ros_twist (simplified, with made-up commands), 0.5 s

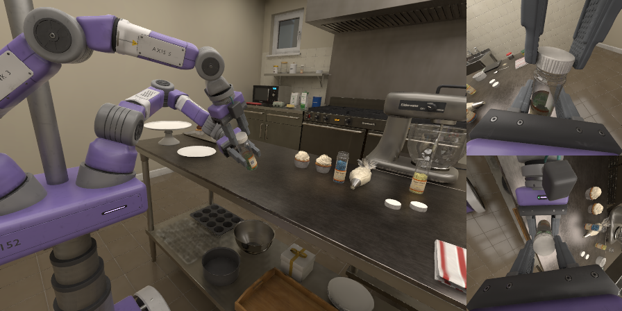R 306 413 213, 3 50 -87, 10 86 50, 41. L 324 448 143, 95 -12 -28, -25 -84 -49, 44. Camera 766 -74 361, -67 68 -30, 70 71 3

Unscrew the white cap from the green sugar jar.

right_twist: {linear: {x: -0.001, y: 0.000, z: 0.000}, angular: {x: 0.01, y: 0.37, z: -0.64}}
right_gripper: {position: 0.062}
left_twist: {linear: {x: -0.001, y: -0.003, z: 0.004}, angular: {x: 0.00, y: 0.00, z: 0.00}}
left_gripper: {position: 0.034}
